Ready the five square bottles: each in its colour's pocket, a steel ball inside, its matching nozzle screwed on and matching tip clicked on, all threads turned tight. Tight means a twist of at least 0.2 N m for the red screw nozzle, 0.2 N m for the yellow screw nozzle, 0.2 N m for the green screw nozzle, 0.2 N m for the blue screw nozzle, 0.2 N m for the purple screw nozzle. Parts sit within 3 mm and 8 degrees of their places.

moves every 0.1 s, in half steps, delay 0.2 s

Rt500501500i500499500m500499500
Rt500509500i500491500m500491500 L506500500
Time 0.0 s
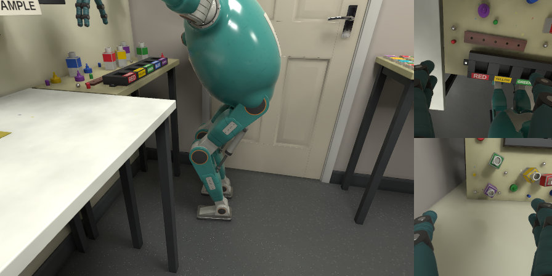C527 R398479614499600500487500401126t500425646i512574647m488574647e447448565 L401508493500600500513500599126t500575645i512426647m488426647e439463431

R500500500500502500500t500512500i500488500m500488500 L516500500
Rt500511499i500489499m500489499 L537500498
R500500500500500500500t500508499i500490499m500490499 L558500499
R500500500500498500500t500506500i500489500m500489500 L568500498
Rt500506500i500488500m500488500 L570500497
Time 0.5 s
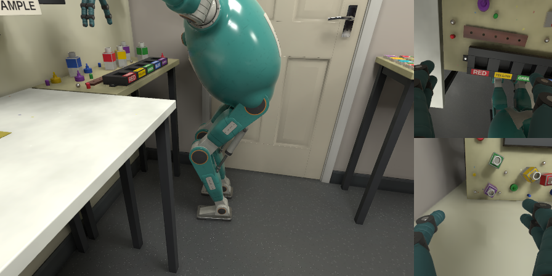C527 R398479614499600500486500401108t500437646i512562647m488562647e447448565 L405508493500600500513500599126t500575645i512426647m488426647e441463429

Rt500506500i500488500m500488500 L560500498
Rt500507500i500488500m500488500 L539500500
Rt500508500i500495500m500495500 L521500501
Rt500509500i500495500m500495500
Rt500509500i500496500m500496500
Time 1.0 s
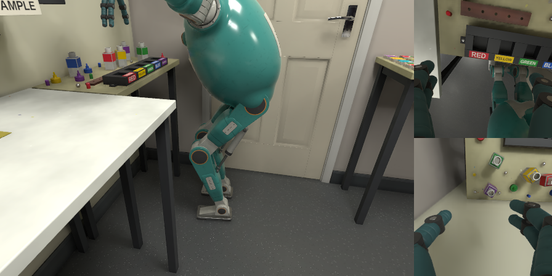C527 R398479614499600500487500401078t500448646i512543647m488543647e447448565 L422508493499600500513500599126t500575645i512426647m488426647e447463424

Rt500509500i500496500m500496500
Rt500502500i500495500m500495500
Rt500501500i500499500m500499500
Rt500506500i500496500m500496500 B500501501
Rt500516498i500489499m500489499 B499505502
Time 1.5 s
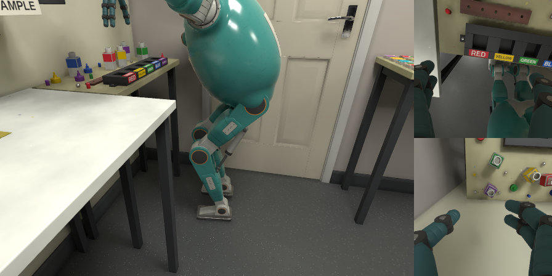C527 R398479614499600500487500401062t500458646i512537647m488537647e447448565 L422508493500600500513500599126t500575645i512426647m488426647e447463424

Rt500503500i500498500m500498500 B498509504
Rt500496500i500504500m500504500 B497514506
B496518509
B495522511
B495525512
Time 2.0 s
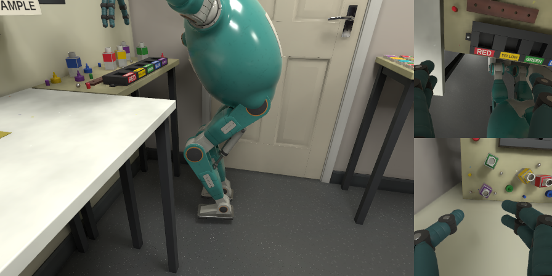C527 R397479608499600500489500401055t500463645i512535646m488535646e447448560 L423508487500600500511500599126t500575645i512426647m488426647e449463419

B494528513
B493531515
B493534516
B493535517
B492536517
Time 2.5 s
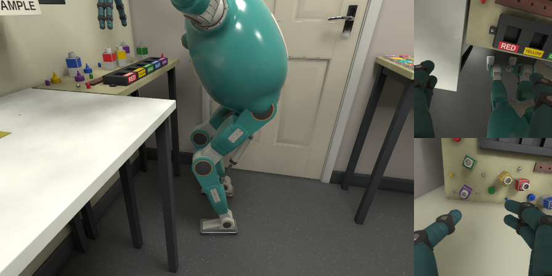C527 R395479589500600500493500400059t500461645i512537646m488537646e448448542 L427508469500600500507500600126t500575645i512426647m488426647e457463402

B492537518
B492537518
B492536517
B492535517
B493533516
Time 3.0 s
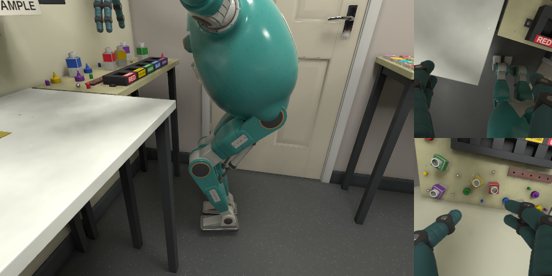C527 R394479556499600500501500400059t500461645i512537646m488537646e450448517 L435508439500600500499500600126t500575645i512426647m488426647e468463377

B494531515
B494529514
B494526512
B495522510
B496518509
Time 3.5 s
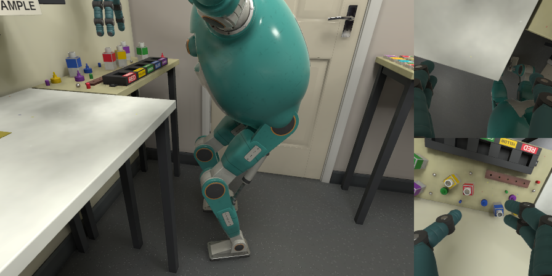C527 R395479531500600500506500400059t500461645i512537646m488537646e453448494 L443508417500600500493500600126t500575645i512426647m488426647e480463356

B497514507
B498510505
B499505503
hold
hold
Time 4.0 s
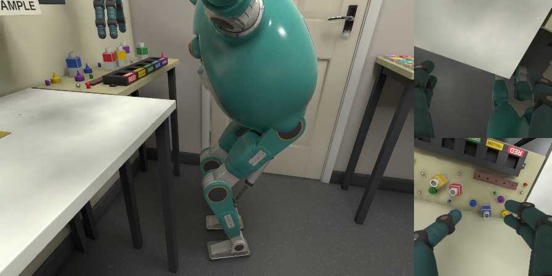C527 R397479519499600500509500400059t500461645i512537646m488537646e456448483 L447508406500600500491500600126t500575645i512426647m488426647e487463345

hold
hold
hold
hold
R501500504
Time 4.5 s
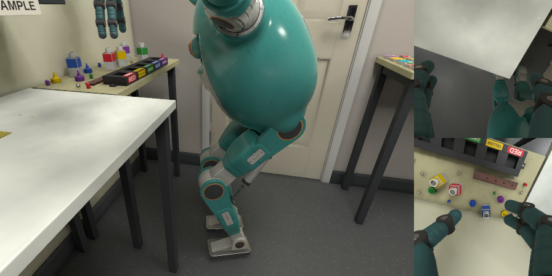C527 R396479520499600500509500400059t500461645i512537646m488537646e456448482 L447508407500600500491500600126t500575645i512426647m488426647e487463345

R502500508502502499500
R501502512506504498500
R502502516508506498500
R503502520508508500500e491516496
R507500525510508499500e488520495
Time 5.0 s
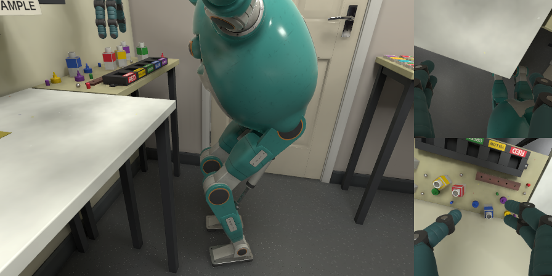C527 R397480522500600503507503400059t500461645i512537646m488537646e456449482 L447508407500600500491500600126t500575645i512426647m488426647e487463345

R510500528512510499500e488520495
R510500530514512498500e488520495
R511500532516512498500e486524495
R514496536518514497500e484526496
R518494536518516497500e484530496
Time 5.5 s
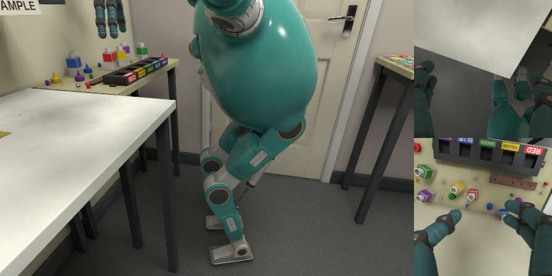C527 R399480530502599514498514401059t500461645i512537646m488537646e453454481 L447508407500600500491500600126t500575645i512426647m488426647e487463345

R520492536520516497500e482534497
R522492533524516498500e482538495
R525488531524516498500e487540491
R528484528526516497500e484542494
R529482523527518499500e486544494
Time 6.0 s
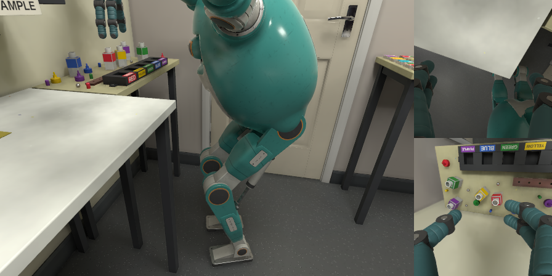C527 R405477540508594532484533407059t500461645i512537646m488537646e448462480 L447508407500600500491500600126t500575645i512426647m488426647e487463345

R530482519529518498500e488546493
R531478516531518498500e486552495
R531476514535520499500e483558498
R529474515537520500500e481560505
R525470516543520499500e477566513
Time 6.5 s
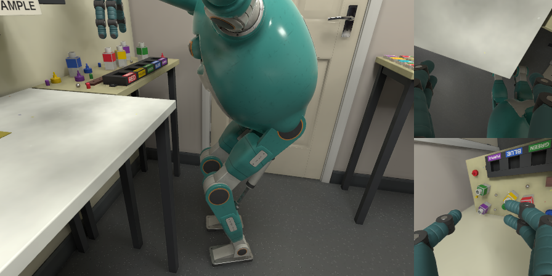C527 R414472546516582555470557423059t500461645i512537646m488537646e444475478 L447508407500600500491500600126t500575645i512426647m488426647e487464345

R518468520548520495500e474568519
R510462522556522493500e469574531
R504454522564524491500e467580544
R492452515571522487500e467588555
R480448503578520483500e470588564
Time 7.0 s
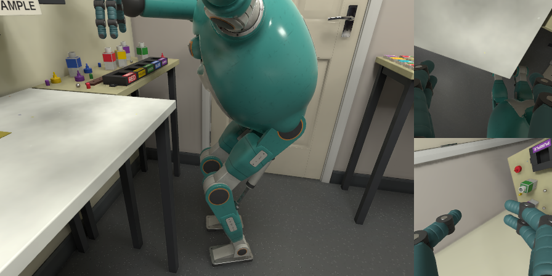C527 R419462551530554579461582459059t500461645i512537646m488537646e438493483 L447508406500600500491500600126t500575645i512426647m488426647e487464345

R469448486584518481500e475592575
R460450467586514481500e480588584
R455456450587512484500e484576592
R464458435588512495500e487554595
R481458424587510507500e486528599
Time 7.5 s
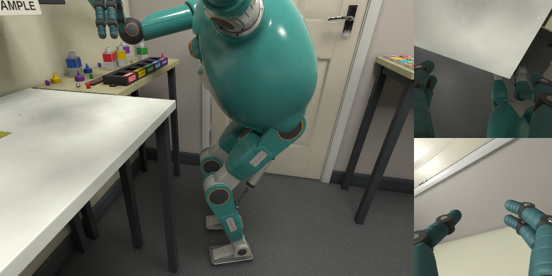C527 R413446549548482586474591533059t500461645i512537646m488537646e430517502 L447508407500600500491500600126t500575645i512426647m488426647e487464345

R501460421586510518500e482504602
R519466418586510528500e484486600
R530478413588508532500e488472599
R535496408592508533500e491460598
R534520397600512533500e497452594
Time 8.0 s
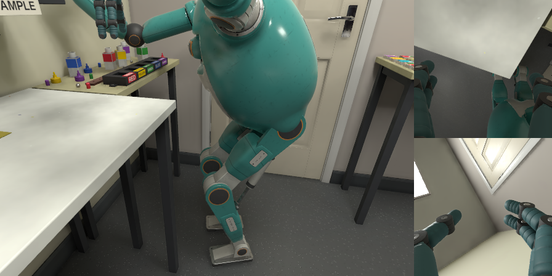C527 R410435527560431541476533591059t500461645i512537646m488537646e426523528 L447508407500600500491500600126t500575645i512426647m488426647e487463345

R525546385608516531500e501446587
R512570378611522528500e503442572
R497586385606528523500e504444553
R485590400593532522500e503446534
R473592418583534523500e502450522
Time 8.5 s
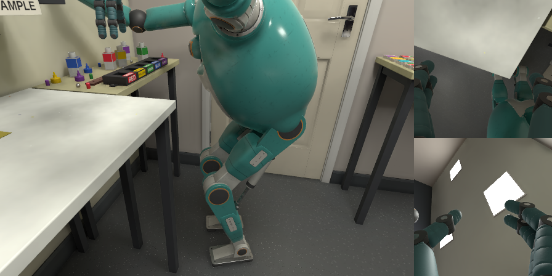C527 R416447492577451460494431572060t500461645i512537646m488537646e426510552 L447508407500600500491500600126t500575645i512426647m488426647e487464345

R463590433574534521500e499454513
R455588448566534521500e500458508
R449586464560536523500e500460508
R443582480558536522500e502460508
R438580494556534522500e504462505
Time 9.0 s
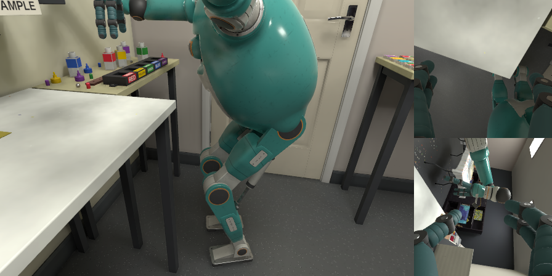C527 R405474472561509421521402505060t500461645i512537646m488537646e426498557 L447508407500600500491500600126t500575645i512426647m488426647e487464345

R436576507553532521500e502466501
R437574521553532519500
R441568535553530519500
R445566548553528519500
R449560557554524516500
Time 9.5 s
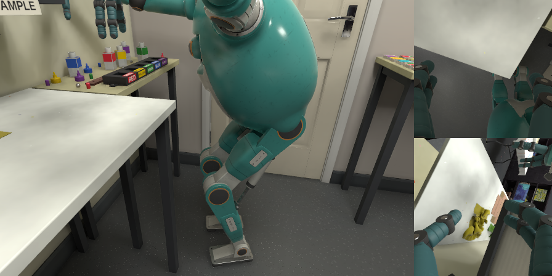C527 R387497474530559425531420449060t500461645i512537646m488537646e427489558 L447508407500600500491500600126t500575645i512426647m488426647e487463345

R458554565553522512500
R465548570551522511500
R473540569546518510500
R481530565541516507500
R484522562536514505500
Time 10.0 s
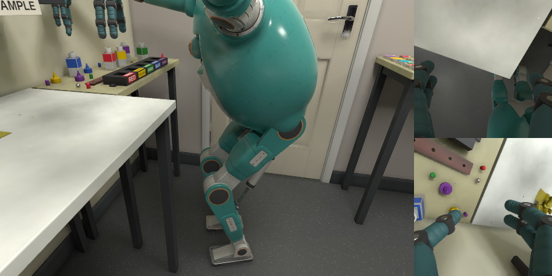C527 R376512490509589455524455414060t500461645i512537646m488537646e428480559 L447508407500600500491500600126t500575645i512426647m488426647e487463345

R489516557532512504500e504480499
R491512550528512503500e506478500
R494508545524510504500
R494506537519508503500
R495504528515506502500
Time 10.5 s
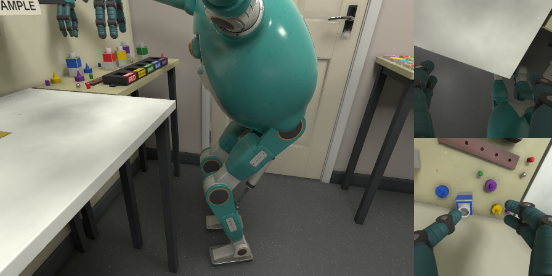C527 R371519509500599489512489401060t500461645i512537646m488537646e430475559 L447508407500600500491500600126t500575645i512426647m488426647e487463345

R498502521511504501500
R500500515508504500500
R500500506
hold
hold
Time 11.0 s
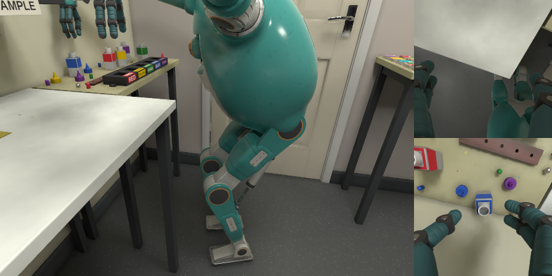C527 R371519516499600500507500400060t500461645i512537646m488538646e430473559 L447508407500600500491500600126t500575645i512426647m488426647e487463345

R496512499
R487526497
R474544497501498502500
R467556494
R474548495
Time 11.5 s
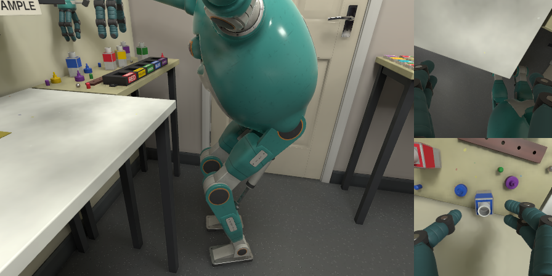C527 R369522516499600500507500400060t500461645i512537646m488538646e429475558 L447508407500600500491500600126t500575645i512426647m488426647e487463345

R482532497
R492516500
hold
hold
hold
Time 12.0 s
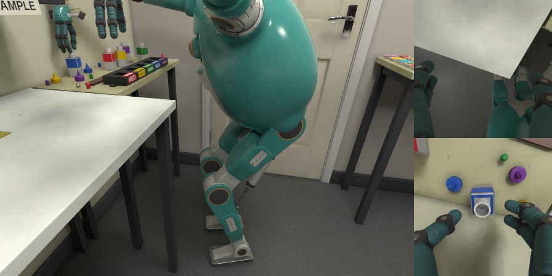C527 R363533515498600500508501400060t500461645i512537646m488538646e427480554 L447508407500600500491500600126t500575645i512426647m488426647e487463345

R500526500500502500500t500504500i500496500m500496500
R502550499500504500500t500505500i500495500m500495500
R502556499t500505500i500495500m500495500
R500544500t500505500i500495500m500495500
R500526500t500505500i500495500m500495500
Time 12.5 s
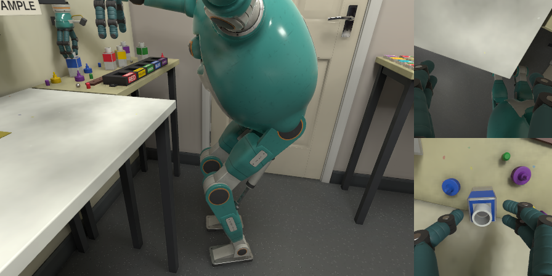C527 R363538515498600501506501400054t500464645i512535646m488535646e427483555 L447508407500600500491500600126t500575645i512426647m488426647e487463345

R500508500t500505500i500495500m500495500
Rt500505500i500495500m500495500
Rt500505500i500495500m500495500
Rt500501500i500499500m500499500
Rt500504499i500497499m500497499
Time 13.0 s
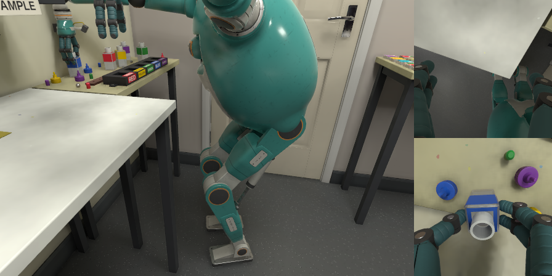C527 R363544515498600501506501400040t500471646i512528647m488528647e426485556 L447508407500600500491500600126t500575645i512426647m488426647e487463345

R500494500t500509497i500494498m500494498
R500488500t500512497i500492498m500492498
R503484503
R512482507500502500500i500492498m500492498
R532472518500504500500
R552460529500506500500
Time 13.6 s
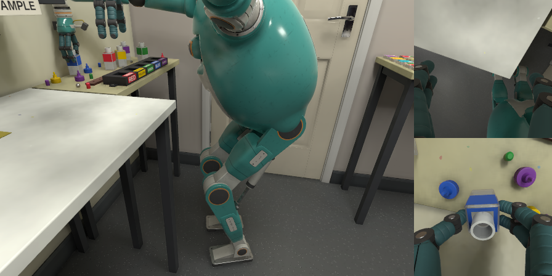C527 R364542515498600501506501400038t500472645i512527646m488527646e427485556 L447508406500600500491500600126t500575645i512426647m488426647e487463345

R569452541500508500500e543464575
R584452548499510498500
R587452551499512498500
R587454551499510498500
R587460551500510500500
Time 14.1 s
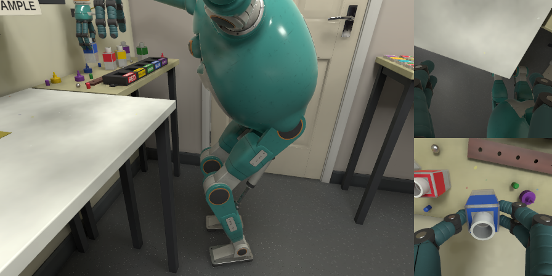C527 R382530525498600501498501400038t500472645i512527646m488527646e436477573 L447508407500600500491500600126t500575645i512426647m488426647e487463345

R588474550499510498500
R588496550499512498500
R587518551499512498500
R587528551499510498500
R586532549499510498500
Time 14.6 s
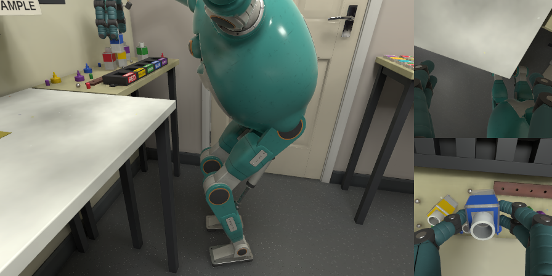C527 R403524538498600500489500401038t500472645i512527646m488527646e454473592 L447508407500600500491500600126t500575645i512426647m488426647e487463345

R581534546499510498500
R574532544499508498500
R555522533499506498500
R534514520500504500500
R515506508
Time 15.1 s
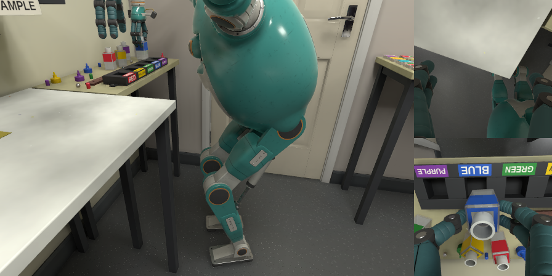C527 R428533552498600500479500402038t500472645i512527646m488527646e478473605 L447508407500600500491500600126t500575645i512426647m488426647e487463345

R505502503501502498500
hold
hold
R502504499
R502512499500502500500
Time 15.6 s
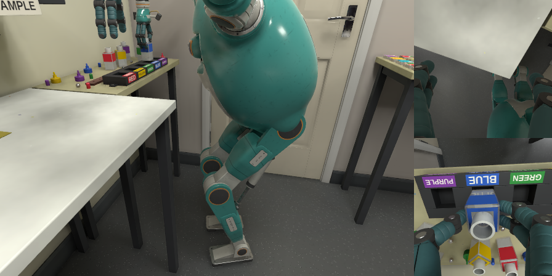C527 R431534553499600501477500403038t500472645i512527646m488527646e483473607 L447508407500600500491500600126t500575645i512426647m488426647e487463345

R502518499
R500520500
R500522500501500502500
R502524499
R500524500
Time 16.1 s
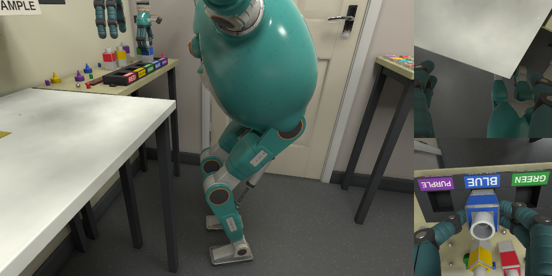C527 R431538553499600501476501403038t500472645i512527646m488527646e483473607 L447508407500600500491500600126t500575645i512426647m488426647e487463345

R500520500
R499510498
hold
hold
hold
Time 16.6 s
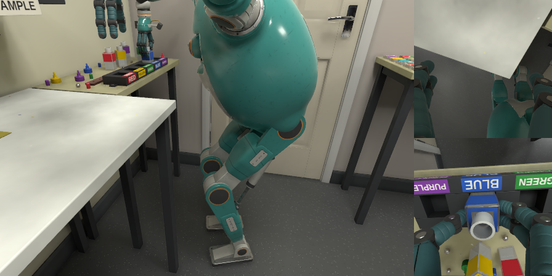C527 R431543553498600501476501403038t500472645i512527646m488527646e483474607 L447508407500600500491500600126t500575645i512426647m488426647e487463345

Rt500505499i500496499m500496499
R501500502500502500500t500499500i500499500m500499500
Rt500499500i500502500m500502500
R500500500500500500500t500498500i500503500m500503500
R500500500500498500500t500497500i500504500m500504500
R500498500t500492500i500508500m500508500
